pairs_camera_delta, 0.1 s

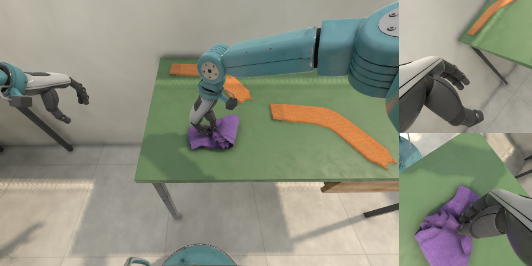R 45 -14 565, 50 48 73, -86 34 37, 0, tips 16 47 124, 23 61 125, 4 59 124. L -339 -65 483, 0 58 81, -25 79 -57, 56, tips 15 -11 124, 21 -82 125, 4 -82 125. Base. Head 0 54. Camera 1287, 0 -58 -81

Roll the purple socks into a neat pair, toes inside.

R: position x=+0 y=+0 z=+0 rotation rx=+0.0 ry=+0.0 rz=+0.1 thumb thumb_x=+2 thumb_y=+22 thumb_z=-11 index index_x=-2 index_y=-15 index_z=-6 middle middle_x=+1 middle_y=-4 middle_z=-2 | L: position x=+0 y=+0 z=+0 grip=+1 thumb thumb_x=+0 thumb_y=+0 thumb_z=+0 index index_x=-1 index_y=+0 index_z=+0 middle middle_x=+0 middle_y=+0 middle_z=+0
